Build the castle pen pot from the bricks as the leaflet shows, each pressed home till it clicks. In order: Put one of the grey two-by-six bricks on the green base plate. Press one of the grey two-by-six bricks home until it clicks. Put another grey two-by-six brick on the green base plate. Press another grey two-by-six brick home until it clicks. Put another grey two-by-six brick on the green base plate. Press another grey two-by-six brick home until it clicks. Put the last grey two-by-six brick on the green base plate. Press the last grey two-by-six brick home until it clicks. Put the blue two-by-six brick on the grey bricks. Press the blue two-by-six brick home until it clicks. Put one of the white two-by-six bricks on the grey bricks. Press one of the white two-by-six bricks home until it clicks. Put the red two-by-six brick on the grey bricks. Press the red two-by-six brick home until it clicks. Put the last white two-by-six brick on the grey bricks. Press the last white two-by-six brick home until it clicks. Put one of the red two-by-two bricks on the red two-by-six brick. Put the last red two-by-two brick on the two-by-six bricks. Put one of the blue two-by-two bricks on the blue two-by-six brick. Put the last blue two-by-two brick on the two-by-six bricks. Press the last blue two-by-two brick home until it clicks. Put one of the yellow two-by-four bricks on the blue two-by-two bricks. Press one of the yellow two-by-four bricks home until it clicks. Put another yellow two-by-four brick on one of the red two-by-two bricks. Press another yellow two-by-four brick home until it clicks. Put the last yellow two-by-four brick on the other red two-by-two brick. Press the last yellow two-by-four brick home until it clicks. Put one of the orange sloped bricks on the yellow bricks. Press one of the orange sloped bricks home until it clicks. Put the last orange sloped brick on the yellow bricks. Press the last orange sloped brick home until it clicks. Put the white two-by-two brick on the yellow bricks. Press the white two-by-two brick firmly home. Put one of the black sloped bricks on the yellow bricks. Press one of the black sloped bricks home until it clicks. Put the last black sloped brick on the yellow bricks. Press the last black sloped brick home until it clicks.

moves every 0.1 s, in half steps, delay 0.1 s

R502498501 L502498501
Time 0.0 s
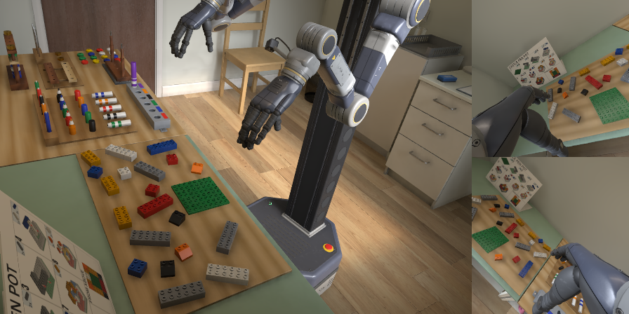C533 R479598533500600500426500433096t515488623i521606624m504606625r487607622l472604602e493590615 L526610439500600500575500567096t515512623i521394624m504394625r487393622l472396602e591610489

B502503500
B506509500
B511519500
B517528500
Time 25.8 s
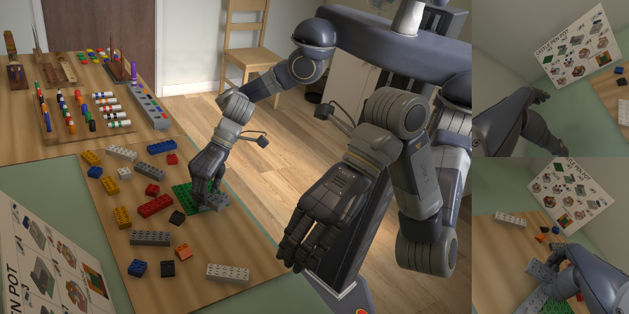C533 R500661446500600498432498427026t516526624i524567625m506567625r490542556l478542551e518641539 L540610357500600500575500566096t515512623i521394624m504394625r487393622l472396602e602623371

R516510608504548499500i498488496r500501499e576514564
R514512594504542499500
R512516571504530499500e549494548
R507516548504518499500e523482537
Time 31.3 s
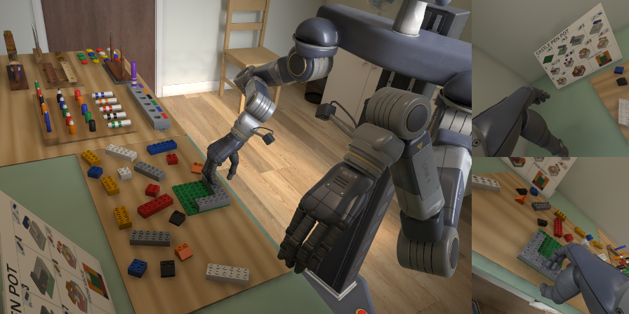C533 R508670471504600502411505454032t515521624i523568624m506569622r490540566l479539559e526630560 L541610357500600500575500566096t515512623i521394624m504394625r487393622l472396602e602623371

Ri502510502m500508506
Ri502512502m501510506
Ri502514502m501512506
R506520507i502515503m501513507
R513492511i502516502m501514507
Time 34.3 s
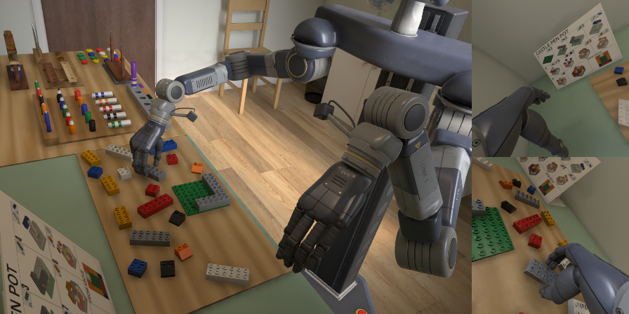C533 R454674482500600500451500413038t515520625i524573625m507572625r490540566l479539559e516615562 L540610357500600500575500566096t515512623i521394624m504394625r487393622l472396602e602623371

R502502499t500505500i500495500m500495500
Rt500499500i500495500m500499500
R504492499t501512497i499494499m499493498r500500499l500500499
R509468493500504500500t502525492i498489497m499488495r500500497l501500497
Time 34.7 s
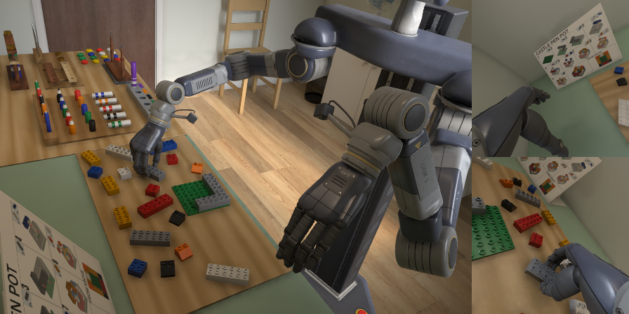C533 R454674481500600500451500413029t515523625i524567626m507568626r490540566l479539559e516616562 L540610357500600500575500566096t515512623i521394624m504394625r487393622l472396602e602623371

R518446484500510500500t503533487i498486495m499485493
R545450460500522500500t503530489i498487495m499486494r500500497l501501497
R571464434501534502500i498485495m499485494r500500497
R581478421500542500500t502528490l500500498
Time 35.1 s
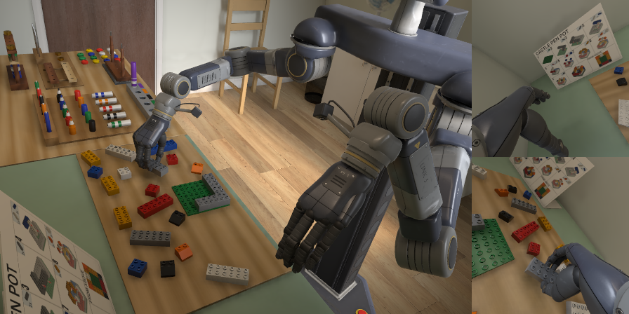C533 R460665475500600501440501420026t516526624i524567625m506567625r490540562l479539556e515612563 L540610357500600500575500566096t515512623i521394624m504394625r487393622l472396602e602623371

R581486419500544500500i498485496r500500497l500500498e461526451
R578494422500542500500t502526491i498486496m500486495l500500498e456538432
R572498430498540501500t502525492i499487496m500487495r500501497l500501498e456542419
R558506446498532501500t501523493i499488497m500488496l500501498e468538424
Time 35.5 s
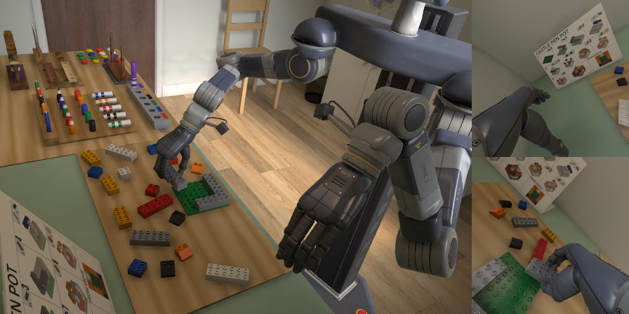C533 R478663458500600501419501442026t515526624i523567625m506567625r491540559l479540553e506619549 L540610357500600500575500566096t515512623i521394624m504394625r487393622l472396602e602623370

R540514464500522500500t501522493e480530443
R520512482500512500500t501521494i498489497r499501499l500501499e491516467
R507504496t501520494m500489496
Ri499490497r499501499l500501499
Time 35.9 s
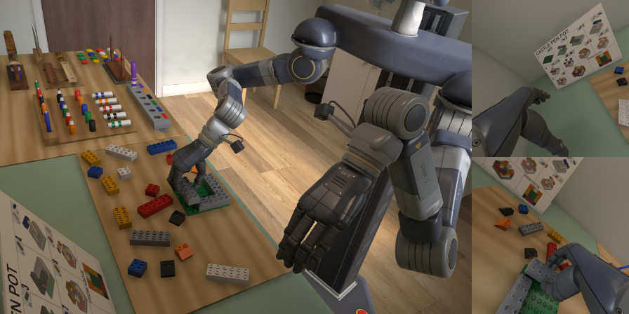C533 R485665451500600500411500454026t515526624i524567625m506567625r490541557l478541551e504624541 L540610357500600500575500566096t515512623i521394624m504394625r487393622l472396602e602623371

Rr500501499
R502500499t501522494i499489497m499488496r500502499
R499504498498498501500
R499510498497496503500
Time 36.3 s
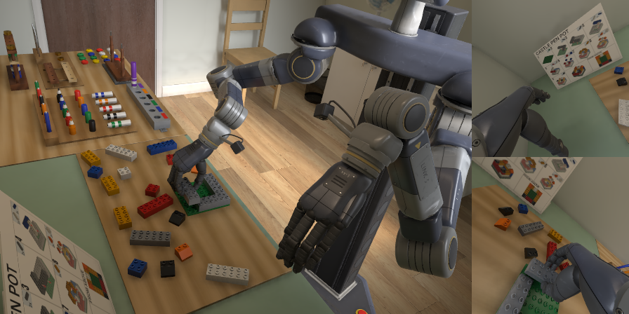C533 R485665451500600500411500454026t515526624i524567625m507567625r490543556l478542551e504624542 L540610357500600500575500566096t515512623i521394624m504394625r487393622l472396602e602623371

R500520500
R502526501
R504524501
R506518500t502521494i498490498m500489496
